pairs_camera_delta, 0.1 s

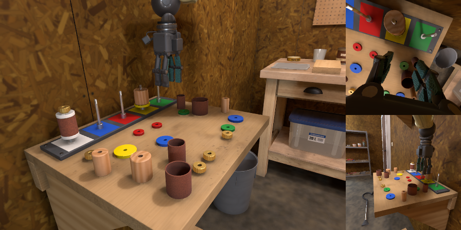R -14 -120 744, 3 93 38, 58 -32 74, 59. Base. Camera 1165, -4 -93 -37

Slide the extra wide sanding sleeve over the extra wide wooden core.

position x=+51 y=+14 z=-2 rotation rx=-0.2 ry=+0.2 rz=-0.5 grip=+6 | base forward=+0 left=+0 turn_left=+0.0
